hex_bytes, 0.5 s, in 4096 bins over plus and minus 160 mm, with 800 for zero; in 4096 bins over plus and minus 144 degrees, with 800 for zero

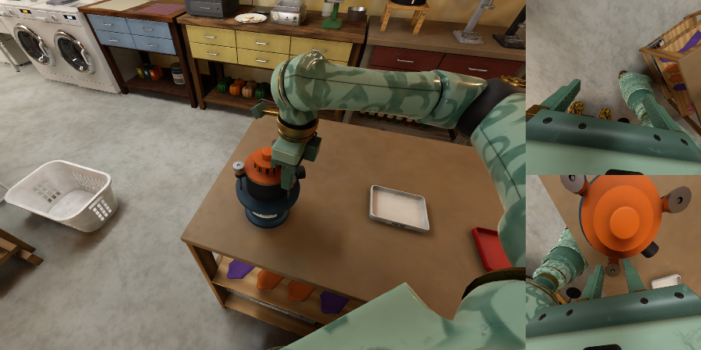R 59 371 327, 1 100 0, 44 0 90, 35. L -508 215 91, 0 100 0, 92 0 39, 110. Base. Head -23 48. Camera 573, 0 74 67, 100 0 0

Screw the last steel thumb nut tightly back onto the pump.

8058008038047FD5D2DF2800800800800800800000800800800800800
